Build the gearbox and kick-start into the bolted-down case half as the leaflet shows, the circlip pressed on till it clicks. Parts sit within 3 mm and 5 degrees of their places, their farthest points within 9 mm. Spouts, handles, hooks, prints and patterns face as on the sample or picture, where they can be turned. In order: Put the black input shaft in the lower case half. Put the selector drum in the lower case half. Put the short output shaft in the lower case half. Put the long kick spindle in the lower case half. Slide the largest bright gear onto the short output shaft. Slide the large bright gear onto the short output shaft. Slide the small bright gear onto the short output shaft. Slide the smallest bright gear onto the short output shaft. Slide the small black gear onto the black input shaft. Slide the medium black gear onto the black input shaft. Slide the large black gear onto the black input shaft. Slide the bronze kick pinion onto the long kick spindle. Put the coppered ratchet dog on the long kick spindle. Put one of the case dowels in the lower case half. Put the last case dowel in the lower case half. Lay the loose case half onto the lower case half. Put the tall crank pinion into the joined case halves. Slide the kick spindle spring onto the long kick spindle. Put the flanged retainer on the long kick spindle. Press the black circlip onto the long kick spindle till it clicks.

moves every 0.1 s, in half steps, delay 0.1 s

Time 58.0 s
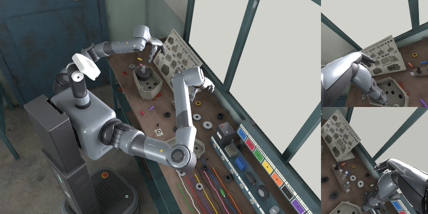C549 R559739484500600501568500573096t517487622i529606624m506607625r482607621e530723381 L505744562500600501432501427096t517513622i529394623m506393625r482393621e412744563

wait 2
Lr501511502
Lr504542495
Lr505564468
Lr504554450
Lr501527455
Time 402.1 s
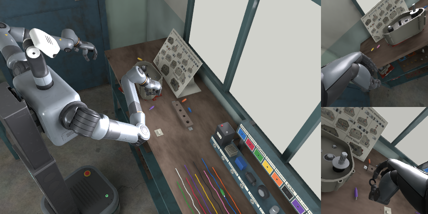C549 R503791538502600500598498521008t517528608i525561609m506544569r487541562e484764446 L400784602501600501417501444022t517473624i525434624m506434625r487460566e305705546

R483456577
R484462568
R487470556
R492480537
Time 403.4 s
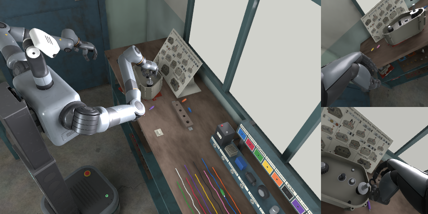C549 R498780559502600500598498519008t517528608i525561609m506544569r487541562e478754465 L400784602501600501417501444022t517473624i525434624m506434625r487460566e305705546

hold
hold
R502522498
R504542498
R504536500
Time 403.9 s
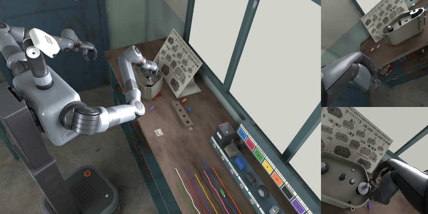C549 R498783559502600500598498519008t517528608i525561609m506544569r487541562e477755464 L400784602501600501417501444022t517473624i525434624m506434625r487460566e305705546

R502518500
R500510500
R498510498
R500510498
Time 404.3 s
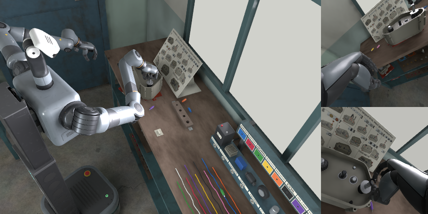C549 R499786559503600501598497519008t518529607i525561610m506544569r487541562e477756464 L400784602501600501417501444022t517473624i525434624m506434625r487460566e305705546

hold
hold
hold
R500506498504500500500
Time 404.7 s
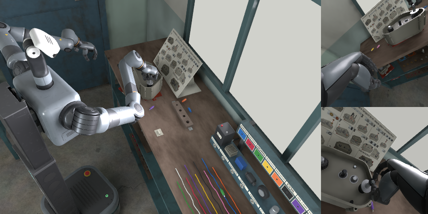C549 R499788559502600500598498519008t517528608i525561610m506544569r487541562e477756463 L400784602501600500417501444022t517473624i525434624m506434625r487460566e305705546

R500514498510500501500
R502520498512500503500
R502522500514500502500e509516475
R500522500517500504500
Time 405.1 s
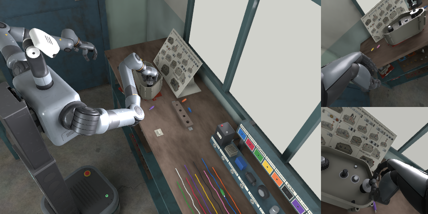C549 R499791559501600508598497519008t517528608i525561609m506544569r487541562e478760459 L400784602501600501417501444022t517473624i525434624m506434625r487460566e305705546

R500522498515500504500
R502516498510500503500
R500508498
R500502500502500500500
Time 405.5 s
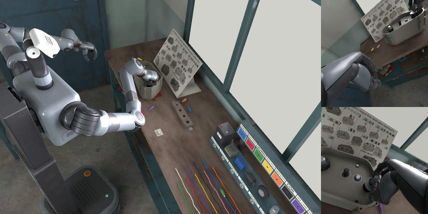C549 R499795559499599517598498519007t517528608i525560609m506544569r487541562e478763455 L400784602501600501417501444022t517473624i525434624m506434625r487460566e305705546

hold
hold
hold
hold
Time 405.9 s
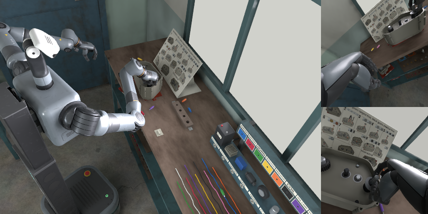C549 R499795559499598517598497519007t517528608i525560609m506544569r487541562e478763455 L400784602501600501417501444022t517473624i525434624m506434625r487460566e305705546

R500502500
R502502500
hold
hold
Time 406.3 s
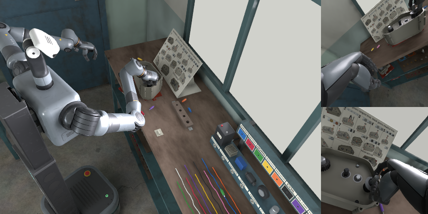C549 R499795559499598517598497519007t517528608i525560609m506544569r487541562e478763455 L400784602501600501417501444022t517473624i525434624m506434625r487460566e305705546

Rt500501500i500498499
Rt501500500i500500501
Rt500499500i500501500
Rt500498500i500502500
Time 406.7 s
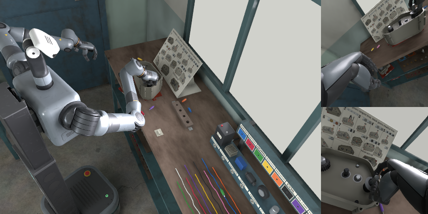C549 R499795559499598517598497519008t518528608i525561610m506544569r487541562e478763455 L400784602501600501417501444022t517473624i525434624m506434625r487460566e305705546

R500502500t500497500i500503499
R500500500t500498500i500502500
R500494500
R498488500i500501500m500500501
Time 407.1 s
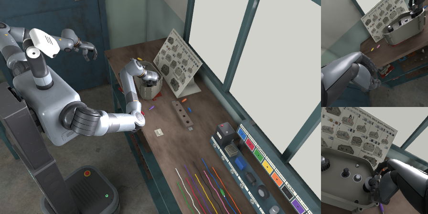C549 R499795559499598517598497519012t517526607i525563609m506544569r487541562e479763455 L400784602501600501417501444022t517473624i525434624m506434625r487460566e305705546

R495490505t500502500i500502500m500500503r500499503
R493492509
R495496507m500500504r500499503
Rr500500502
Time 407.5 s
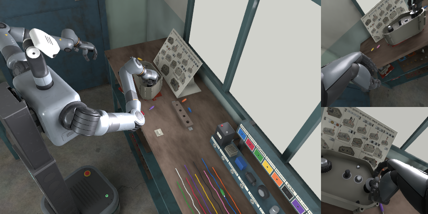C549 R498793560499599517598497519011t518527608i526565609m506544572r487540565e478762457 L400784602501600501417501444022t517473624i525434624m506434625r487460566e305705546

Rr500500502
Rm500500501
Rt500502500i500497499m500500501
Rt500505500i500495499
hold
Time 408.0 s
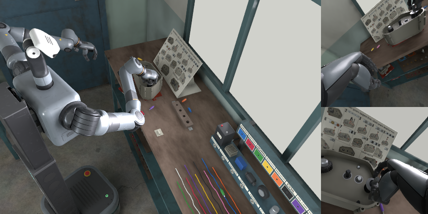C549 R498793560499598517598497519008t518529608i525563609m506544575r487540566e478762457 L400784602501600501417501444022t517473624i525434624m506434625r487460566e305705546

Ri500497500
R500500500
Rt500497500
Rt500500499i500498499m500500499r500500499
Rt501504497i500494497m500500497r500500497
Rt501508497i500492496
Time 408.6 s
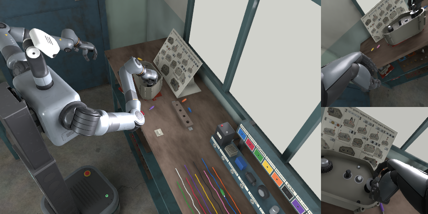C549 R498793560499598517598497519003t518531607i525558608m506544574r487540565e478762457 L400784602501600501417501444022t517473624i525434624m506434625r487460566e305705546

R500500500t501506498i500494498m500500497r500500497
Rt500505499m500500497r500500497
R500502500t501504499i500496499m500500497
R500506500t500502499i500498499m500500497r500500497
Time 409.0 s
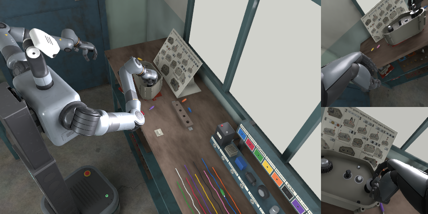C549 R498793560499598517598497519002t517532607i525557608m506544570r487540562e478762457 L400784602501600501417501444022t517473624i525434624m506434625r487460566e305705546

R500512500t501501500i500499500m500500497r500500497
R500518498m500500497r500501498
R500520498t500500501m500500499r500501500
R502520498i500499500m500500502r500500502
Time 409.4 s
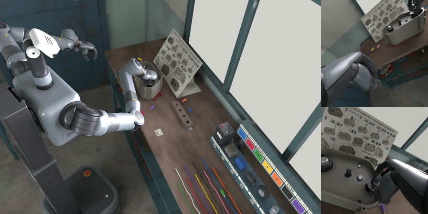C549 R497795560500598518598497519002t518532606i525558608m506544567r487541559e478763456 L400784602501600501417501444022t517473624i525434624m506434625r487460566e305705546

R502526498t500499501m500500503r500500503
R502530500i500500501m500500504r500500503
R504534500i500500501r500500503
R504534498t500501501i500499500r500500501
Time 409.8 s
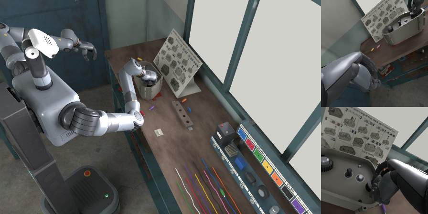C549 R497796560500598519598496519002t518532605i525558607m506544571r487541563e477763457 L399783601501600501417502444022t517473624i525434624m506434625r487460566e305705546

R504536498t500502501i500497500m500500499r500500499
R504536498t500503501m500500497r500500497
R504536498t500504501i499495499
Rt500505501i499494499m500500497r500500497
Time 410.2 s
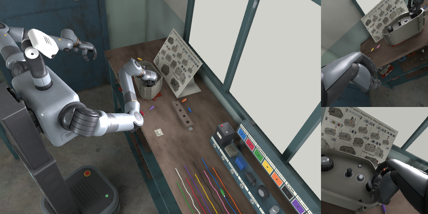C549 R497796560500598519598496519002t518532604i525558607m506544569r487541561e477763456 L399783601502600501417502444022t517473624i525434624m506434625r487460566e305705546

Rm500500497r500501497
Rm500500497
R504534498t500504500i499495499
R504524498t500501500i500498500m500500501r500499501
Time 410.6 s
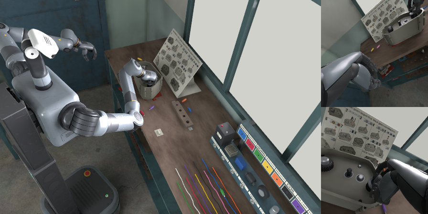C549 R497796560500598519598496519002t518532604i525558607m506544565r487542558e477763456 L399783601502600501417502444022t517473624i525434624m506434625r487460566e305705546

R504512498t500499500i500501500m500500502
R504502500t500498500
R504492500t500497500i500502500r500500501
R502484498t500497501i500503501
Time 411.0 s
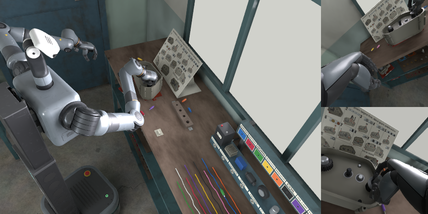C549 R498795560499599517598498519005t518531604i525559607m506544567r487541559e477763457 L400784602501600500417501444022t517473624i525434624m506434625r487460566e305705546

R500482498t500494501i501507501m500500501r500500502
Rt500495502i501508501m500500504r500499504
Rt500496502i501507501m500500506r500499505
Rt500498502r500500505
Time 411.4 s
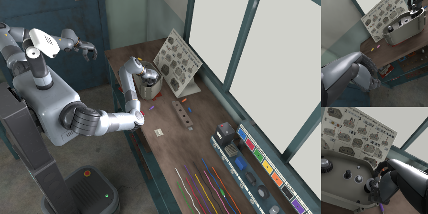C549 R498793560499598517598497519014t518525606i526567608m506544571r487540563e478763457 L400784602501600501417501444022t517473624i525434624m506434625r487460566e305705546

Ri500502501m500500504r500500503
R500496500r500500502
R500478498e510490501
R503458494500498500500
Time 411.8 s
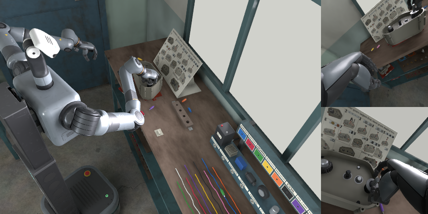C549 R498791560499598517598497519016t517524607i526569609m506544574r487540566e478762457 L400784602501600501417501444022t517473624i525434624m506434625r487460566e305705546

R515448474498494500500
R528448450498488500500
R542468428496482498500
R548488414494480499500
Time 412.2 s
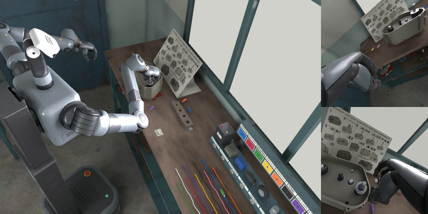C549 R503781550498599516596497528016t518524607i526569609m506544575r487540566e485762448 L400784602501600500417501444022t517473624i525434624m506434625r487460566e305706546

R550498411494480501500e535506407
R550498411496480498500e533500403
R550498411496480498500
R550498411494478499500
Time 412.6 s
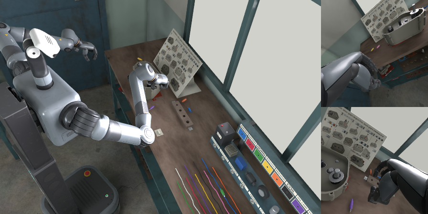C549 R514781530497599512591498542016t518524607i526569609m506544575r487540566e492763427 L400784602501600500417501444022t517473624i525434624m506434625r487460566e305705546

R550498411494478499500
R550498411496480498500
R550498411496480498500
R548498414494478499500e501470411
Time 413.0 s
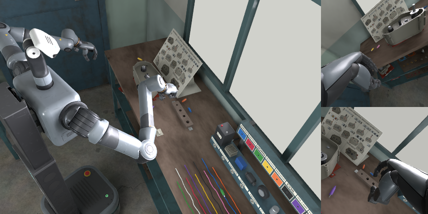C549 R525780510497600508582498557016t518524607i526569609m506544575r487540566e493760406 L400784602501600500417501444022t517473624i525434624m506434625r487460566e305705546

R548498412494478499500e497464412
R550498411496480498500
R550498413496480497500
R548498414496480497500
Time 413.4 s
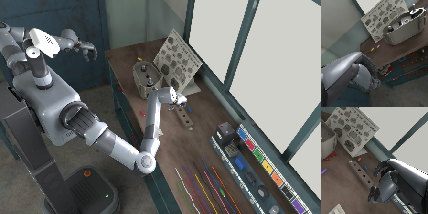C549 R537780490498600504572499570016t518524607i526569609m506544575r487540566e491752387 L400784602501600500417501444022t517473624i525434624m506434625r487460566e305705546

R546498416496480498500
R545498422496482498500
R536498435498486496500
R528500448498488496500
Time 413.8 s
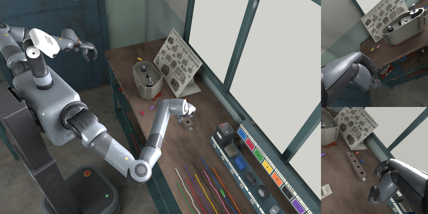C549 R546779473500600501562499579016t518524607i526569609m506544575r487540566e487746376 L400784602501600500417501444022t517473624i525434624m506434625r487460566e305705546

R518500466498492498500
R512500480498496500500
R505500491
hold
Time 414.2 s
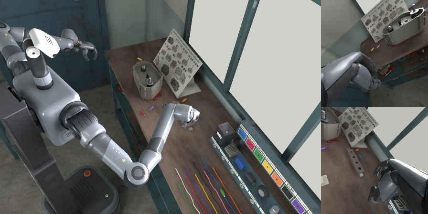C549 R549779468500600500558500581016t518524607i526569609m506544575r487540566e486744373 L400784602501600501417501444022t517473624i525434624m506434625r487460566e305705546

hold
R500500500
hold
hold
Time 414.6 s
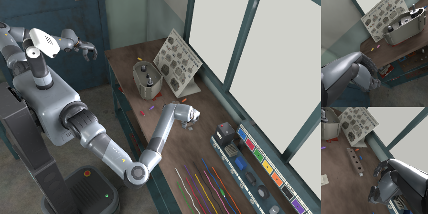C549 R549779468500600500558500581016t518524607i526569609m506544575r487540566e486744373 L400784602501600501417501444022t517473624i525434624m506434625r487460566e305705546

hold
hold
hold
hold
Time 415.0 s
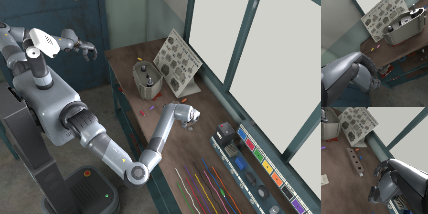C549 R549779468500600500558500581016t518524607i526569609m506544575r487540566e486744373 L400784602501600501417501444022t517473624i525434624m506434625r487460566e305705546

done
